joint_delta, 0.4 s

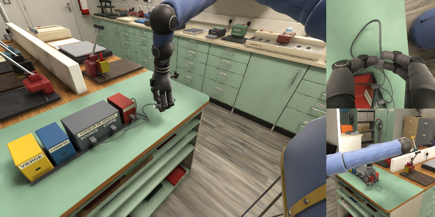R joints 112 46 -119 126 -73 0 21, 626 -259 72, 6 -6 -100, -83 56 -8, 7, tips 0 -16 159, 15 10 160, -15 16 161. Torso joints 650. Camera 340 271 512, 36 -71 -61, -89 -46 1

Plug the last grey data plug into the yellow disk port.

R491402524487514532767493t500516490i500487493m500485493
